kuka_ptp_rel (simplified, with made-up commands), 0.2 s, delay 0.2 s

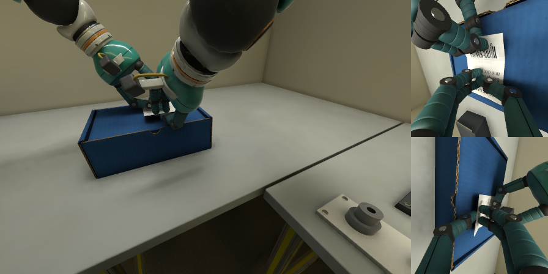R joints 115 39 -119 116 22 -48 117, 516 9 924, 68 35 -65, 57 30 76, 0, tips 0 -11 146, 12 7 146, -12 4 146. L joints 112 38 -124 69 -10 39 101, 579 22 917, 5 -58 -82, -6 81 -58, 0, tips 0 2 142, 12 -3 146, -12 -3 146. Torso joints 474. Base. Head -11 31. Camera 195 -18 1049, 84 -17 -52, -20 -98 0

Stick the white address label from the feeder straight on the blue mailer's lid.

R: PTP_REL {A1 0.00, A2 0.06, A3 0.00, A4 0.09, A5 -0.06, A6 -0.05, A7 0.03}
R: GRIP(22.7)
R: SET_thumb({thumb_x 0.0, thumb_y -2.9, thumb_z 0.3})
R: SET_middle({middle_x 0.0, middle_y 1.1, middle_z 1.0})
L: PTP_REL {A1 0.06, A2 0.01, A3 -0.03, A4 0.11, A5 -0.01, A6 -0.08, A7 0.05}
